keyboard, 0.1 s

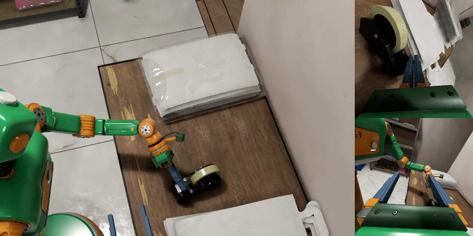R -95 1285 371, -25 7 97, 95 -16 26, 80. L 68 1477 522, 52 52 -68, -15 -73 -67, 2. Camera 1567, 3 89 46, 100 -3 0

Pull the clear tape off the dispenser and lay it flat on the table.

L> a4 r5 s2 x2
